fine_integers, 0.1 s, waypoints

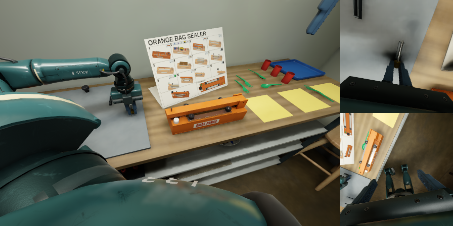R 411 -65 384, 0 0 -100, 0 -100 0, 110. L 333 409 29, -1 0 -100, 76 -65 -1, 14. Base. Head 34 46. Camera 96 46 430, 57 39 -72, 57 -82 0
41148,-6534,38429,31415,-3,-1,11000,33314,40874,2886,-28477,-13115,48,1417,0,0,0,6010,7997

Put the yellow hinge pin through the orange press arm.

41146,-6534,38430,31416,-2,-1,11000,33520,40523,7228,-28530,-13109,-55,13,5,9,0,5935,7939
